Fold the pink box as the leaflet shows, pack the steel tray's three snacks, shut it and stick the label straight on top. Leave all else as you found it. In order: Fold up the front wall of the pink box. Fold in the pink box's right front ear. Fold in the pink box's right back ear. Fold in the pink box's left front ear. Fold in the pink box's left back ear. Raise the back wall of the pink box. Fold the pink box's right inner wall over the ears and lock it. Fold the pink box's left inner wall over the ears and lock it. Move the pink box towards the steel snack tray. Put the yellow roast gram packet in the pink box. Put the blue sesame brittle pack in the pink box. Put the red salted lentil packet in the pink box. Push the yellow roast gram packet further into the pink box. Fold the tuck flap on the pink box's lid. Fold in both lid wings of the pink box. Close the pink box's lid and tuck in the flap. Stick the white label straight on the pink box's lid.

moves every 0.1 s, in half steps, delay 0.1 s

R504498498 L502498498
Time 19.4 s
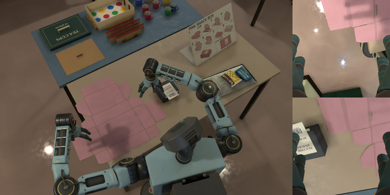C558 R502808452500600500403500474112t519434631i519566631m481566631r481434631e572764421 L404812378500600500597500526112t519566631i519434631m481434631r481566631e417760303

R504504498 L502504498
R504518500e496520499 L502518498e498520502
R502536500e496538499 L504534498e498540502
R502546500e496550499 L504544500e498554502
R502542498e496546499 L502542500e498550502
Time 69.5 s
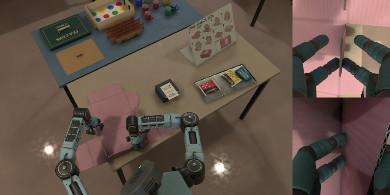C558 R482860386509597479542477412000t519501628i519514630m481513630r481500627e553803396 L419848411516599507411517458034t519525631i519475631m481493627r481507627e406790330

L514488480
R502512498500500498500 L515486472e474486481
L517486462
Rt499515490i500471483m500470482r500521485 L521488457
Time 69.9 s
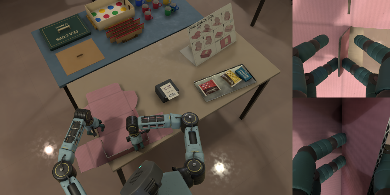C558 R482860386510597479542477412000t519501628i519514630m481513630r481501626e553803396 L421846407515599507411517458034t519525631i519475631m481493627r481507627e403789328

L524492451
L524496447
L527504442
L527512440
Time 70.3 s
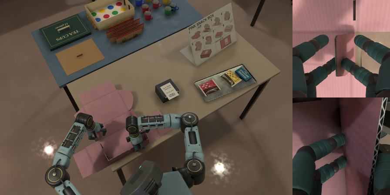C558 R482860386510597479543476413000t518501628i519513629m481516630r481503626e553803396 L424845399515599508411517458034t519525631i519475631m481492628r481507627e397787322

L529524440
L527534442
L525548444r500491496
L522554449m500514492e483516476
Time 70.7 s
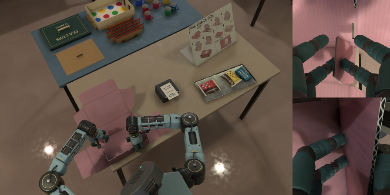C558 R482860386510597479543476413000t518500628i519513629m481516630r481503626e552803396 L429847390515598509411517458034t519525631i519475631m481490628r481505624e391788316

L514546466m500516492r500495499
L506532483
R500510502
hold
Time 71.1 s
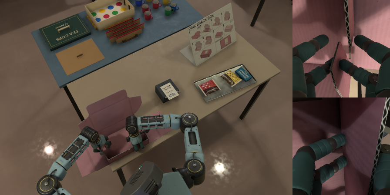C558 R481860386510597479542477413000t518500628i519513629m481515630r481503626e552803396 L431853384515598508411517458034t519525631i519475631m481490628r481504624e389790312

hold
hold
L494510497
L489512491
L484516486
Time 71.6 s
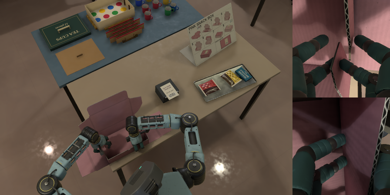C558 R481860386510597479542477412000t518500628i519513629m481515630r481503626e552803396 L431853384516598508411517458034t519525631i519475631m481490628r481504624e389790312

L484516486
hold
hold
hold
